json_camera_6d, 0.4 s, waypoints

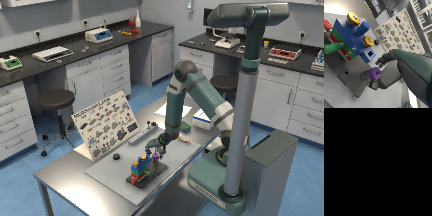R -37 263 1637, 9 77 63, -87 -25 43, 57, tips 16 13 125, 24 85 126, 6 84 125. Base. Camera 1125, 0 -87 -49
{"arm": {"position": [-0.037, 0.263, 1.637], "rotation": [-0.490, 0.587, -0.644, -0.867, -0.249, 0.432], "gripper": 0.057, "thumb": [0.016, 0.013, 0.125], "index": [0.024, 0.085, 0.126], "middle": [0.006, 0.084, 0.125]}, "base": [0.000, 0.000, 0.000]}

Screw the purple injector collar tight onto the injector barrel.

{"arm": {"position": [-0.036, 0.264, 1.637], "rotation": [-0.486, 0.593, -0.643, -0.869, -0.245, 0.431], "gripper": 0.052, "thumb": [0.016, 0.014, 0.124], "index": [0.024, 0.081, 0.126], "middle": [0.006, 0.080, 0.125]}, "base": [0.000, 0.000, 0.001]}
